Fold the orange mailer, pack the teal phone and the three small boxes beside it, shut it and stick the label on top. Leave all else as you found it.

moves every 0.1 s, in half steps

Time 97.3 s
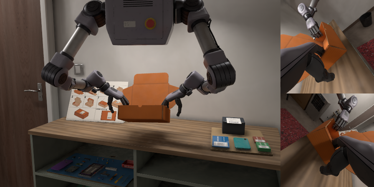C509 R541585602499598518405494529056t515515624i524586625m505585626r486585622l465580609e578525513 L467585619511598515402509516057t515486624i524415625m505413626r485411623l465420610e404527550

R511504496502500502500i498483500m500485498r501483497 Li499513499m500520496r502528496
Ri498482499m500484497r502482497 Li499513499m500521496r503530495
R513504496i498481499m500483497r502481496 Li499514499m500522496r503531494
Ri498481499r502481496 Li499514499m500523495r503532493
Ri498480498m500482496r502480496 Li499515499m500524495r503533492
Ri498479498m500482496r502479496 Li499515498m500524494r503534491
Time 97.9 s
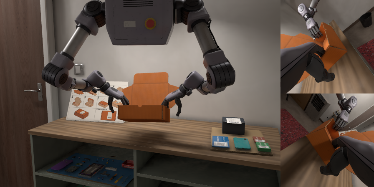C509 R540585602498598518405493529055t515514624i524584626m505584626r486584622l465580609e578526513 L468585619511598515402509517054t515486624i524418626m505415626r486413622l465420610e404527550

R515508497m500481496 L482510507i499515498m500524494r503534491
R516516501506500501500i498478497m500480495r502478495 L482516509506494501500m500525494r503535491
R517526507512498500500i498477497r502477495 L482526511512492500500i499515498m500525494r503535491
R519542516518496499500i498476497m500479494 L483540515518488499500m500525493
R522558525525494497500m500479494r502476495 L484554517525486499500m500525493
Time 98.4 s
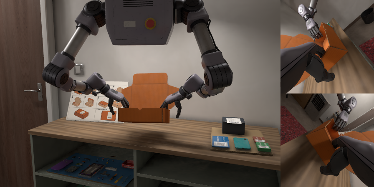C509 R540589605498597525404491527054t515514624i524583626m505583626r486583622l465580609e575527514 L468588620512597522402509516052t515486624i523420625m505418626r486416622l465420610e406527548

R525572531531492496500i498476496m500478494r502476494 L484566519531486498500
R526574534533494496500i498476496r502476494 L484570519533484498500
R526570534531494498500i498476496r502476494 L484568519531484498500i499513498m500525492
R525558529527496497500i498476496m500478494r502476494 L484558519527486499500
R523548527521498498500i498476496r502476494 L482548521520488500500
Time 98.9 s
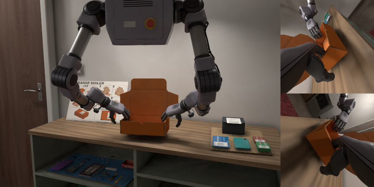C509 R542605615497587549402487516051t515515624i524581626m505581626r486581622l465580609e566532520 L470604625513588546401509511050t515486624i523422625m505419625r486417622l465420610e419530540

R525538519513500498500m500479493 L482538519512490500500m500525492
R524530515i498476495 L482530519i499512498
R522522510 L481522515
R522516504r502477494 L479516512
R522512502t500497500i498479496m500482494r502479495l500502500 L480510508t500502500i499509498m500522492r502529491l499497500
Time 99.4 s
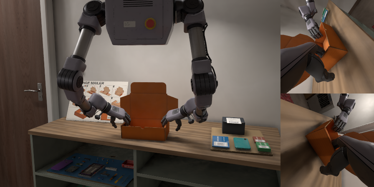C509 R542611619496585553402487514050t515515624i523579625m505579625r486580622l465580609e564535525 L470610628513585551401509510050t515486624i523422625m505420625r486418622l465420610e423532542

R520508502t500494500i499483497m500486495r501484496l499504500 L483506505t500506500i500504499m500519494r502526493l499494500
R514504501t500491500i499488499m500491496r501487497l498508500 L487506504t500509500i500498500m500514495r502522495l498492499
R508504500t500489500i499494500m500495497r501492498l498509499 L496506501t500511500i501493501m500509497r502519496l498492499
R502504500t500490500i500498501m500499499r500495499l498507499 L504504499t500509500i501490501m500506498r501516497l499493498
R495502503i500501501m500502499r500497499l499505499 L509504496500494500500i501488500m500503499r501513498l499495498
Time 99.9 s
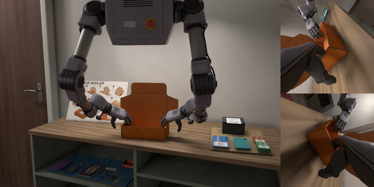C509 R542612620497585553402488514063t515502624i523580626m505580624r486580621l463591608e564536525 L472610628512585551401508509063t515498625i524416626m505423623r486422621l463409608e425532542

R489502502i500504501m500504500r500499499 L513504496i501491500m500499501r501510499
R489500504i501507500m500507500r500501500 L513502496m500488502r500505499
R491502502i501510499m500511501r500503500 L509502498i500497500m500483502r500499500
Ri501510499m500510501r499510501 Lm500486501r499489502
Rr499512501 L502500500m500492500r499483502
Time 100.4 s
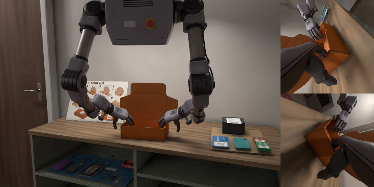C509 R540612621497584553402487515077t515499624i524590626m505592625r486583621l462594607e561536525 L474611627511585552401508507078t514500624i525406626m505409625r487426621l463409608e428533541

Rm500503501r499511500 L502500500r499484501
Lr499487500
Rr500503500
Ri500501500 Lr500496500
hold
hold
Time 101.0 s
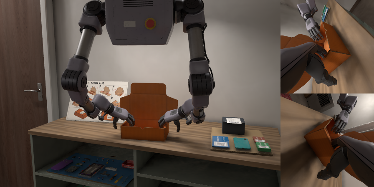C509 R540612621497584554402487515080t515499624i525594626m505595625r485595622l462594607e561536525 L474611627511585552401508507079t514500624i525406626m505406625r485406622l463409608e428533540

R500498502 L502500502
R501498504 L504498503
R501498504 L504498503
hold
hold
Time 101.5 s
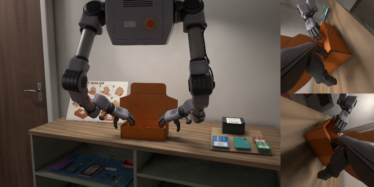C509 R540612621497584554402487515081t515499624i525594626m505595625r485595622l462594607e562536526 L475610628511585552401508507079t514500624i525406626m505406625r485406622l463409608e428533541

R493472497495510493500 L494480499498512502500
R485444491488520488500 L490458500493522505500
R484428479483514495500 L489438504485516505500
R492422468477506502500 L495426503475508505500
R503424454472502507500 L492424490471500505500
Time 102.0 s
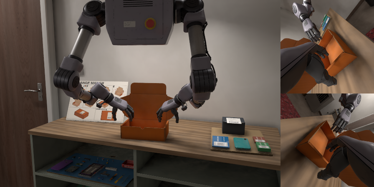C509 R538598617506590543403494525080t515499624i525594626m505595625r485595622l462594607e562531518 L473599628513590541402506517079t514500624i525406626m505406625r485406622l463409608e418532545

R507428444468502510500 L476428477468498506500
R515444442467502512500 L462444466465498501500
R524458452471502513500 L459458470467498500500
R518478471482500509500 L473478481480498500500
R506494489493500505500
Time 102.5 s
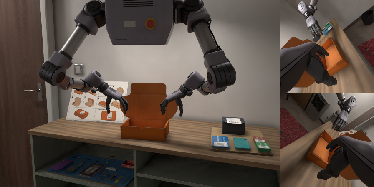C509 R541585603498598519404493528080t515499624i525594626m505595625r485595622l462594607e579526514 L465585620510598516401508513079t514500624i525406626m505406625r485406622l463409608e402525550

R500500498498500502500 L498500500498500500500
hold
hold
hold
B494502506
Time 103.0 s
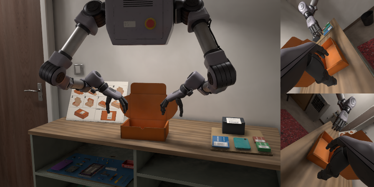C509 R541585603498598519404492528080t515499624i525594626m505595625r485595622l462594607e579526514 L465585620510598516401508513079t514500624i525406626m505406625r485406622l463409608e401525551

B484506517
B473510530
B462513541
B453516551
B446518559
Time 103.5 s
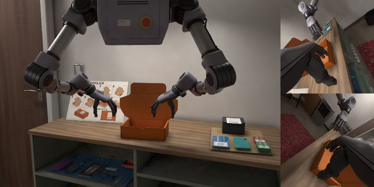C509 R526585590495598518401492515080t515499624i525594626m505595625r485595622l462594607e577526509 L448585597508598517400508499079t514500624i525406626m505406625r485406622l463409608e396526524

B442519564
L502500500 B438520567
B436520569
B436520569
R502500500 B441519564
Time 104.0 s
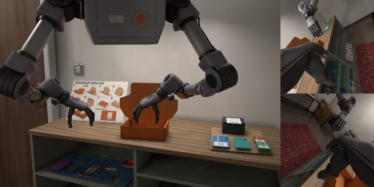C509 R505585563491598516401492490080t515499624i525594626m505595625r485595622l462594607e574526497 L428585550503598518404508475079t514500624i525406626m505406625r485406622l463409608e395525467

B447517558
B453515551
B462513541
B473510530
B484506519
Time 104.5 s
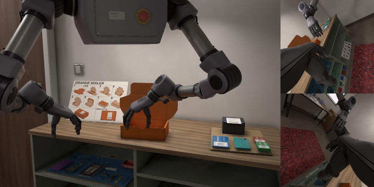C509 R495585544488598514404492474080t515499624i525594626m505595625r485595622l462594607e574526489 L422585519500598519409508460079t514500624i525406626m505406625r485406622l463409608e403525429

hold
hold
hold
hold
hold
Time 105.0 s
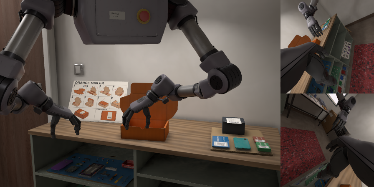C509 R495585544488598514404492474080t515499624i525594626m505595625r485595622l462594607e575526489 L422585519500598519409508459079t514500624i525406626m505406625r485406622l463409608e404526426

hold
R496496499495508505500
R493492497490518512500t500496501i500504500m500504500r500504500l499503499
R493488497484532519500t500493500i501506500m500507500r499507500l499505498
R492486498479540523500i501506500
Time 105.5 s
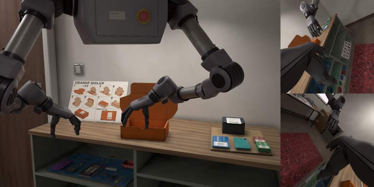C509 R493583543480598508402481492091t515494625i525600626m505600626r484600622l461597606e576524487 L422585519500598519409508459079t514500624i525406626m505406625r485406622l463409608e404526426

R497486504477544524500
R502486509477546524500
R510490514476546520500
R515494517476546518500l500501500
R520496522477548516500
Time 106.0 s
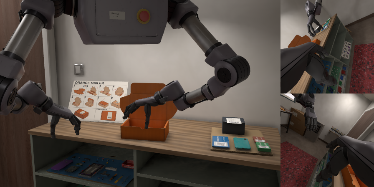C509 R495580546462593499414466538094t515492624i526602626m505601626r484602622l461598605e578519481 L421585519500598519409508459079t514500624i525406626m505406625r485406622l463409608e404526426

R528500522477548514500
R534504525477550514500
R539510528477550512500
R550518528478550506500
R561526530482552501500
